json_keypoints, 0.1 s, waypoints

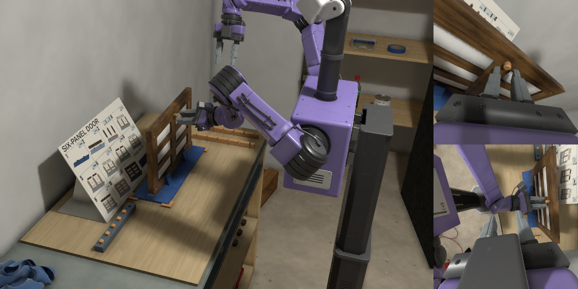R 401 -122 1346, 0 34 -94, 100 0 0, 40. L 558 -124 1107, 95 -17 -28, 0 -87 50, 24. Base. Camera -21 1411 1924, 24 -84 -49, -96 -29 3
{"right": {"points": [400.3, -163.4, 1458.4, 370.8, -122.5, 1345.4, 430.8, -122.4, 1345.7]}, "left": {"points": [444.4, -104.4, 1141.0, 557.8, -143.2, 1118.2, 558.0, -105.2, 1096.4]}, "base": [0.0, 0.0, 0.000]}

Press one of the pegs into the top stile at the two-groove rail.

{"right": {"points": [400.7, -163.0, 1458.4, 371.0, -122.3, 1345.4, 430.9, -122.3, 1345.5]}, "left": {"points": [440.4, -104.5, 1140.7, 553.8, -143.4, 1118.3, 554.0, -105.6, 1096.3]}}
